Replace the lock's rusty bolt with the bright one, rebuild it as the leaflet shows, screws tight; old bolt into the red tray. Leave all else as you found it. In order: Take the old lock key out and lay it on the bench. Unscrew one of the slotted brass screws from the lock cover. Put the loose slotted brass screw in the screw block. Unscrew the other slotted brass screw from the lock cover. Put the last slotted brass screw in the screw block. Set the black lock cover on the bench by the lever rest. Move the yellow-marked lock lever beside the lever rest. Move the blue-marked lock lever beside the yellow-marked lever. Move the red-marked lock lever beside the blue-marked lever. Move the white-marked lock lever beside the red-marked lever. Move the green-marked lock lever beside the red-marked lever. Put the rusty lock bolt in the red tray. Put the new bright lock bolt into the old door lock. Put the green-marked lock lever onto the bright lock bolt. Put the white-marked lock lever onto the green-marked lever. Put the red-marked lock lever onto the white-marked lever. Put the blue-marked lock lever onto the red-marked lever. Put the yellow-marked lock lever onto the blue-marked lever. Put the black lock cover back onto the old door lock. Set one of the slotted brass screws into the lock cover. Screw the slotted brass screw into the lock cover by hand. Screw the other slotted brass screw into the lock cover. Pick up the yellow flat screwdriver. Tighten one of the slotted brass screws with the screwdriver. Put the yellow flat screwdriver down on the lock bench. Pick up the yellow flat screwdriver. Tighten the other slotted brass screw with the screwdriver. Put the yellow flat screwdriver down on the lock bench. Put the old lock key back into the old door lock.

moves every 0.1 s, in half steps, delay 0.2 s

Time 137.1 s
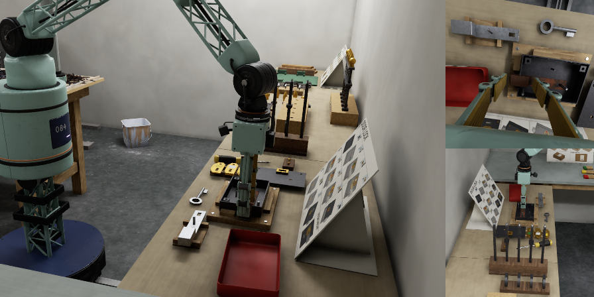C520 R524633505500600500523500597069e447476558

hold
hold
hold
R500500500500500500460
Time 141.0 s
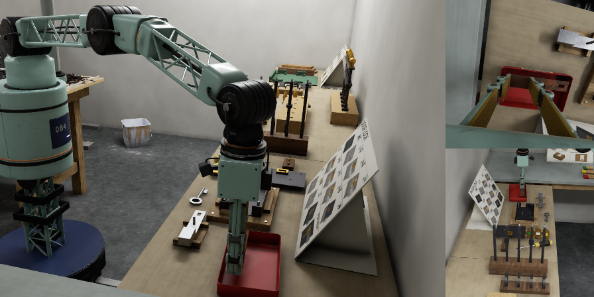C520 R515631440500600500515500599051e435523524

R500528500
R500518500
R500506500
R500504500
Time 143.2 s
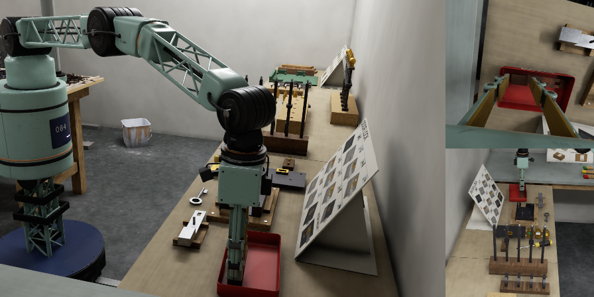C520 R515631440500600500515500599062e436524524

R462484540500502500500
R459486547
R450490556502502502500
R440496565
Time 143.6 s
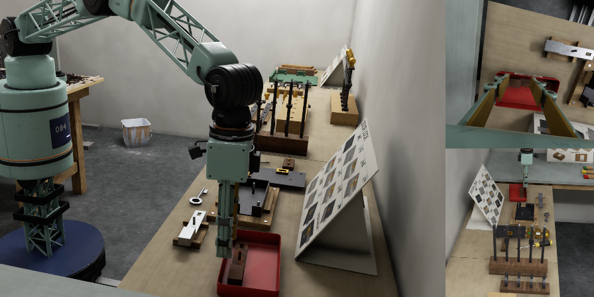C520 R508623447501600499516501599062e432500527

R433498571502502502500
R432498576502504502500
R437510571
R446524560504502504500
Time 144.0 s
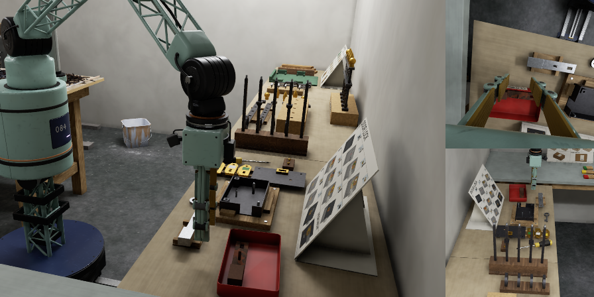C520 R495623461502600498518501598062e427477533

R466532536
R485530514
R498520502
R502508500
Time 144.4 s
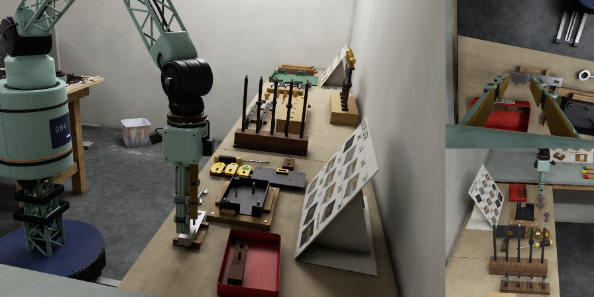C520 R486627472501600499519501598062e423465538

hold
hold
hold
hold
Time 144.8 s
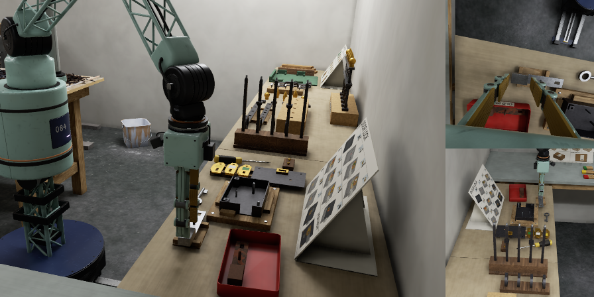C520 R486629472500600500519500598062e424467537

R498512500500500500504
R498524500
R498528500
R500524500
R500516500
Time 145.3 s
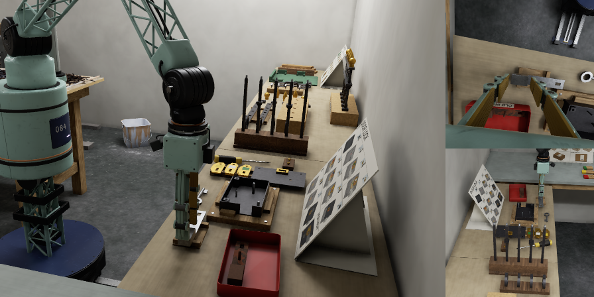C520 R486632472500600500519500598065e424469536

R500512500
hold
hold
hold
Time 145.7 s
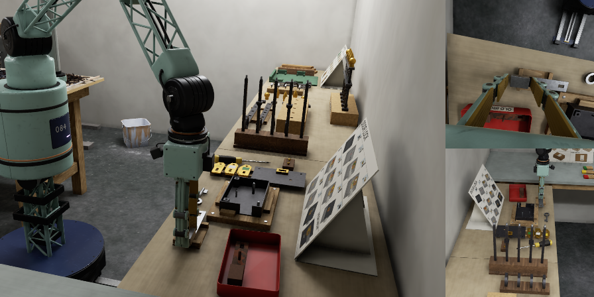C520 R485636472500600500519500598066e425472535

R500500500500502500460
R500500500500502500460
R500500500500500500460
R500500500500500500460
R500500500500500500460
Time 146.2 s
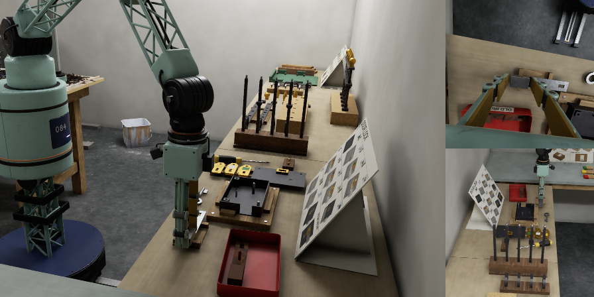C520 R485636472500600500520500598064e425472535

R500500500500500500490
R500498500500500500490
R500486500500500500490
R502468502
R511438509
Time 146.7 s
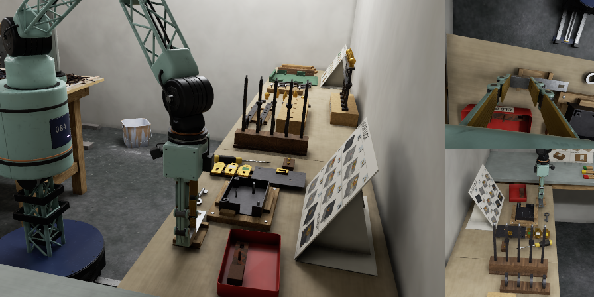C520 R485636472500600500520500598051e425472535

R522418518
R542428538
R564452554500502502500
R575480565
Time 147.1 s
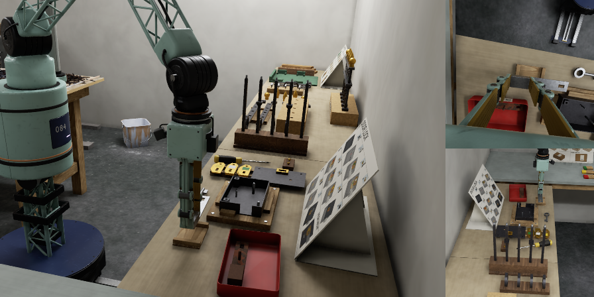C520 R489623475501600499520500598051e424464539

R578492568500502500500
R578498568502502498500
R578500568502502498500
R576500568502502498500
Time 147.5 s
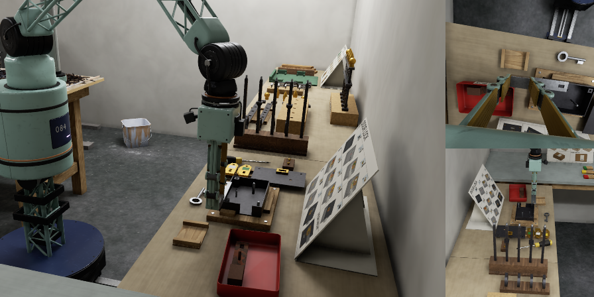C520 R505619489499600499521501598051e432463549

R571500565502502498500
R556508550502502498500
R538520532
R518524514
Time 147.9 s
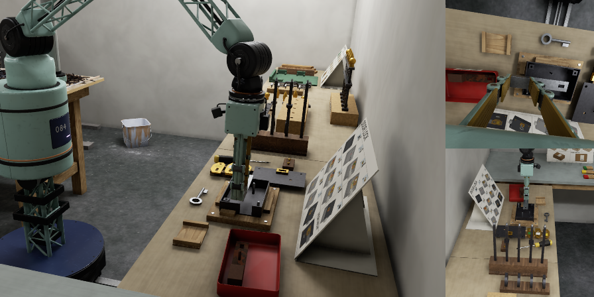C520 R520619503499600499523501597051e441466558

R504518504
R500508500
R500502500
hold
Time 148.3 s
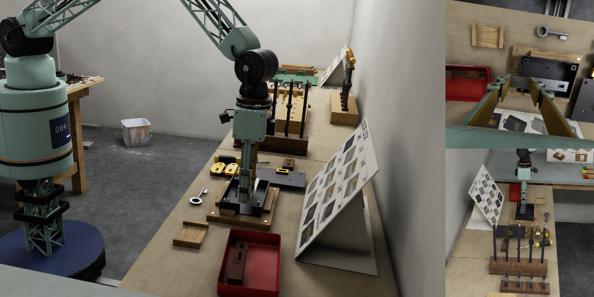C520 R524624506499600500523500597051e445470560

hold
R500500500
R500502500
R500504500502502500500
R500506500
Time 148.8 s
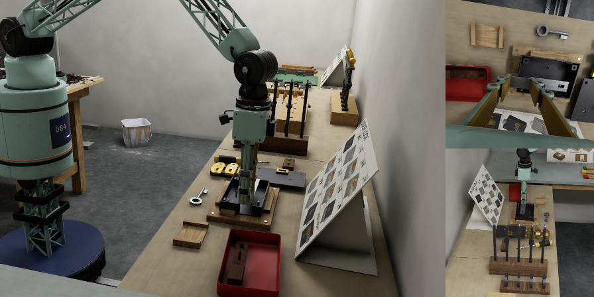C520 R524625506500600500523500597051e445470560

R500508500
R500508500
R500508500
R500508500
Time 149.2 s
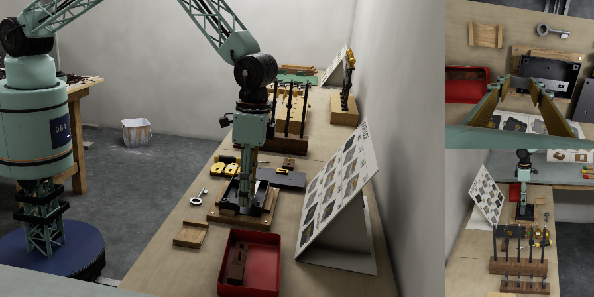C520 R524627506500600500524500597051e446472559

R500508500
R500508500
R500508502
R500508502
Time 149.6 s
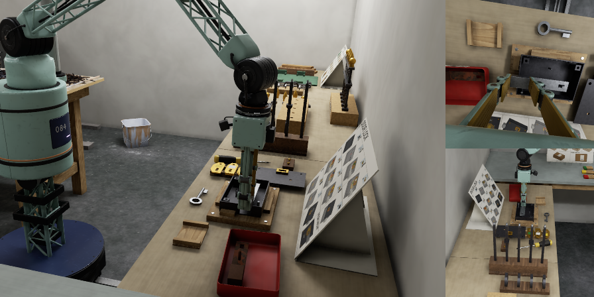C520 R524629506500600500524500597051e446473559

R500506500
R500506498
R498506496
R498508496
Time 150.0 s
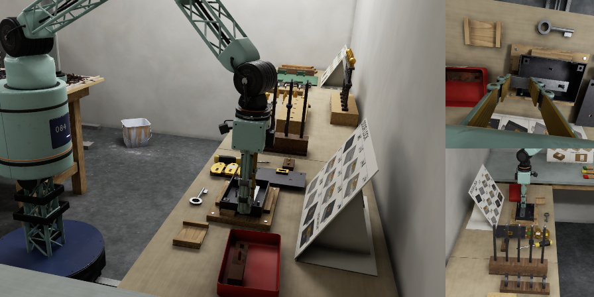C520 R524631506500600500524500597051e447475558

R500508496
R500508498
R500506498
R500504498
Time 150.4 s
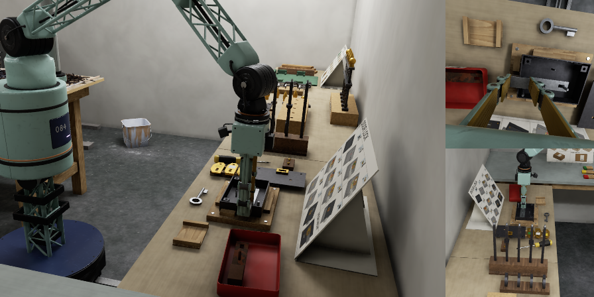C520 R524633505500600500524500597051e447476558

R500502500
hold
hold
R498502500500500500532
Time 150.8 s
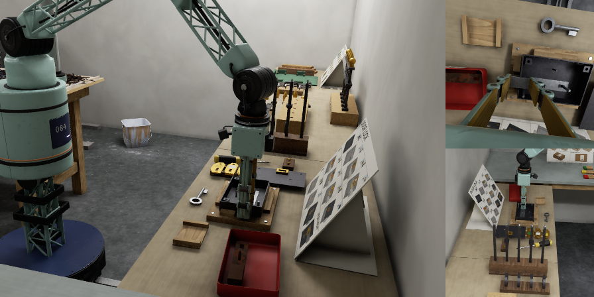C520 R524634505500600500524500597051e447477557

hold
hold
R500500500
hold
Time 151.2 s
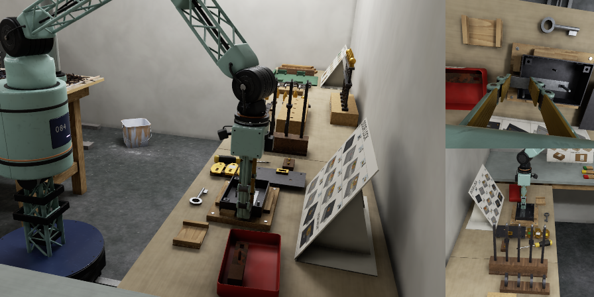C520 R524635505500600500524500597057e447477557

R500500500
hold
hold
R500492500
R500478500
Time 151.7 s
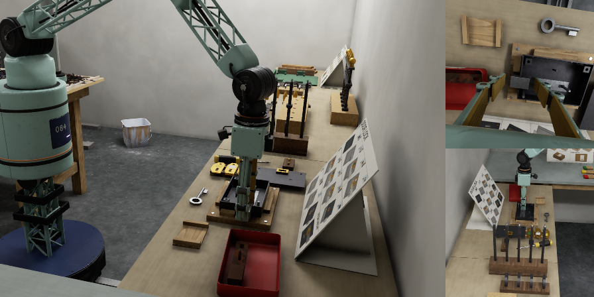C520 R524635505500600500524500597084e447477557

R501454506
R502432518
R503434544
R504464576
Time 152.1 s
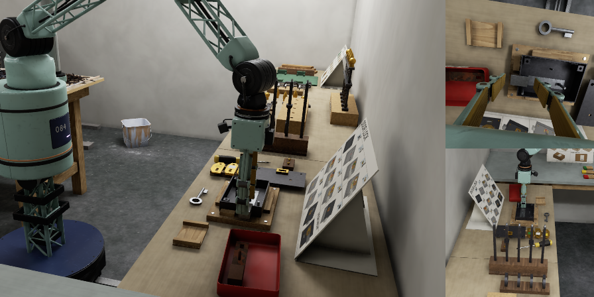C520 R524628506500600500524500597084e446474558

R506492600
R507500606
R505500606
R505500606
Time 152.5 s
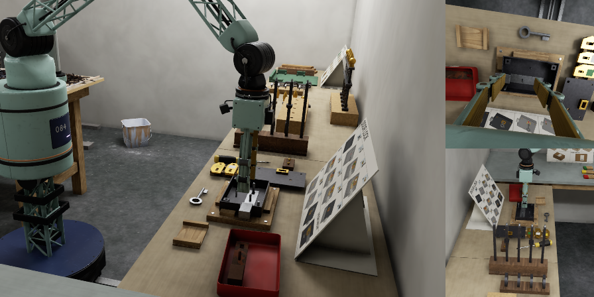C520 R525621523501600499524500597084e445463568

R505500606
R505500604
R505498604
R505498604
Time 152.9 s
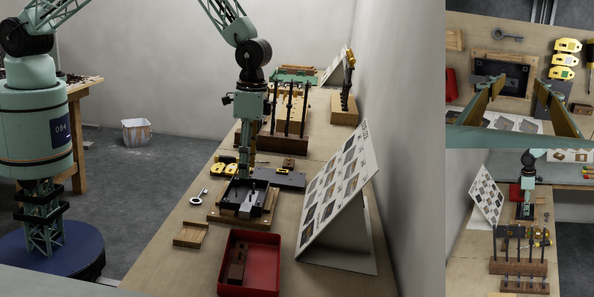C520 R526621546500600499524501597084e448456581

R505500604502498502500
R507502604
R506516592
R503538564
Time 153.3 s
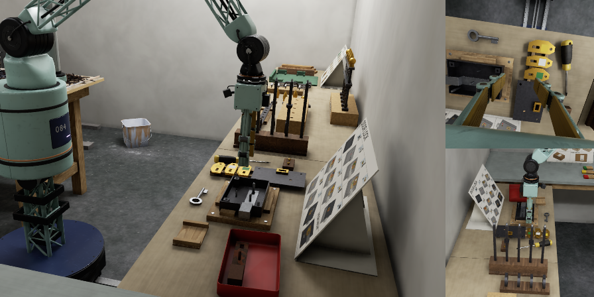C520 R527621568500600499524501597084e450451595

R502550534
R501546514504500500500
R500528502
R500512498
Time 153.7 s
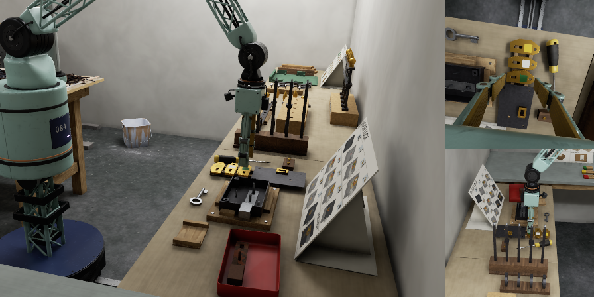C520 R528629581499600499523501597084e455453603

hold
hold
hold
R498512500500500500519
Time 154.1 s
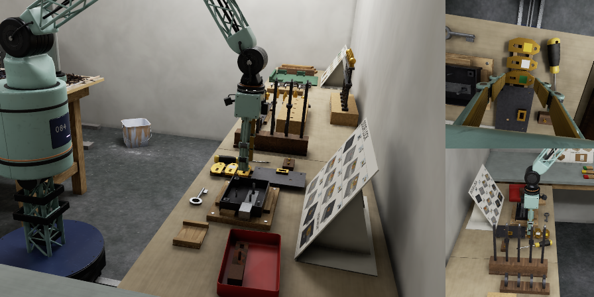C520 R528631581500600500523500597084e456456602

R498520500
R500524500
R500518500
R500514500
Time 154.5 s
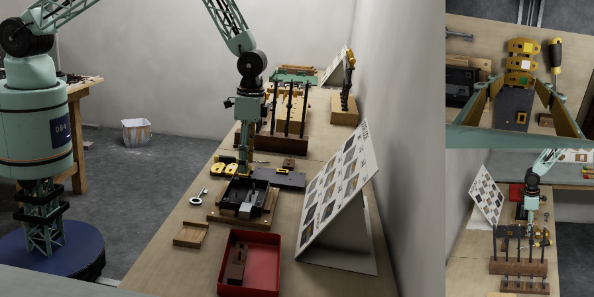C520 R528634581500600500523500597097e457457602

R500510500
R500506500
hold
hold
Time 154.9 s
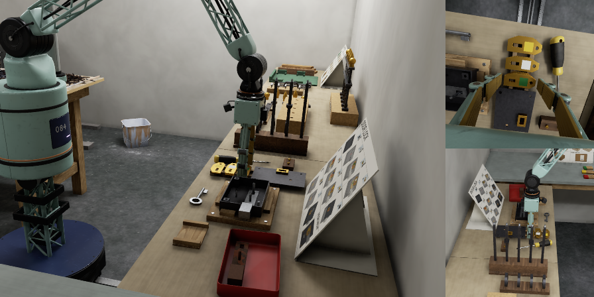C520 R528637581500600500523500597103e458459601

hold
R500498500500500500475
hold
R500500500
hold
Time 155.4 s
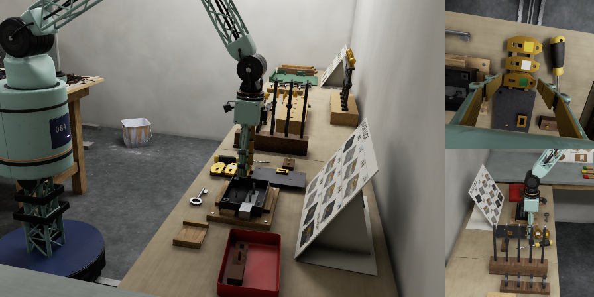C520 R528637581500600500523500597099e458459601

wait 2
R500494500
R500480500
R501456492
R502432478
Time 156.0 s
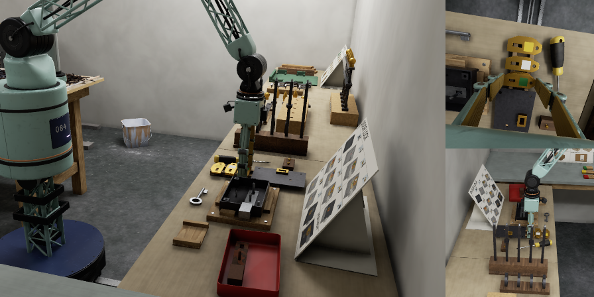C520 R528637581500600500523500597090e458459601

R501430452
R502450425
R504478405
R505492397
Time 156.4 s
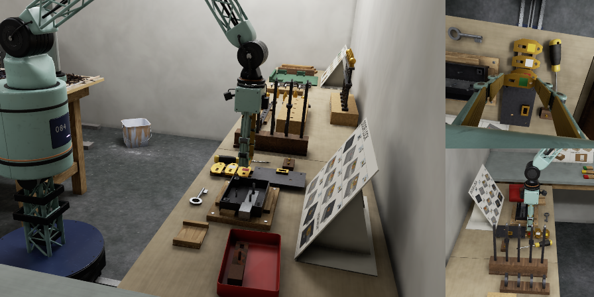C520 R528624576500600499523500597090e453452600

R505500397
R503502397
R503502397
R503500399
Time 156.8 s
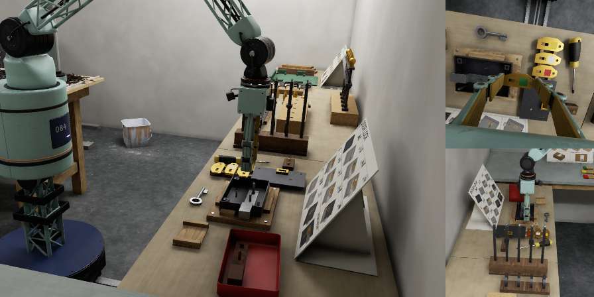C520 R529621554499600502523499597090e451456587

R503508413
R504520439
R502524466
R501522488
